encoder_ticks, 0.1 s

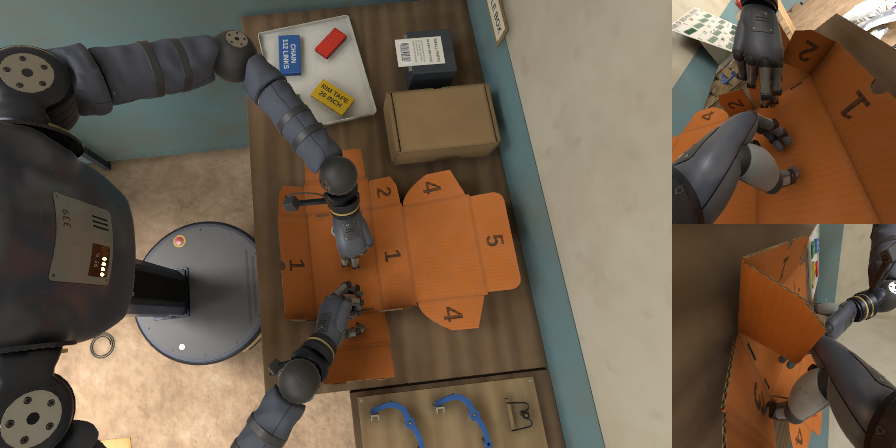R joints 31 52 -53 113 53 -34 -57, 525 -144 36, 70 1 -71, -2 100 0, 57, tips 15 10 124, 24 82 125, 6 83 125, -10 40 66, -21 39 59. L joints 62 27 -80 87 82 -52 -27, 515 -1 17, 0 0 -100, -18 98 0, 32, tips 15 -23 124, 24 -71 125, 6 -69 125, -10 -41 66, -22 -39 59. Torso joints 698. Base. Camera 474 -149 902, 3 23 -97, 99 -12 0
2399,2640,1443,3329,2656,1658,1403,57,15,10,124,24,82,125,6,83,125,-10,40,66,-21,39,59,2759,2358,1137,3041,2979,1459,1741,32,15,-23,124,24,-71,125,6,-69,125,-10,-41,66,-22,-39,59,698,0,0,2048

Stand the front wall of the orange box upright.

2419,2649,1451,3346,2675,1635,1410,58,15,10,124,24,83,125,6,83,125,-10,40,66,-21,39,60,2739,2352,1131,3016,2982,1475,1713,17,13,-33,122,23,-67,125,7,-69,125,-10,-41,66,-21,-40,59,697,0,0,2048
